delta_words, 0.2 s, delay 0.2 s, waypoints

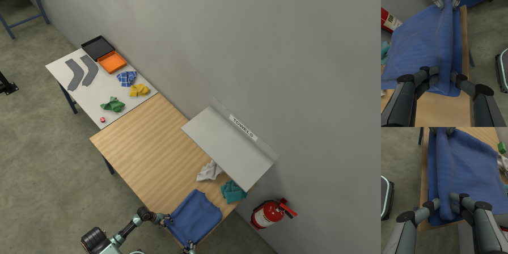R 171 1883 196, -8 72 68, 62 -50 60, 15, tips 0 -15 144, 12 16 146, -12 18 146. L 40 1882 332, 69 72 -10, -62 51 -60, 18, tips 0 17 145, 12 -17 146, -12 -18 147. Base. Camera 1944, 9 86 50, 99 -10 0

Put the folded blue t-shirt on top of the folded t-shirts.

R left 3 up 2 near 4 tipnear 4 tipleft 5 open 25t500483501i500509500m500509500 L left 3 up 2 near 3 tipnear 4 tipleft 5 open 23t500515501i500492500m500492500 B500499500
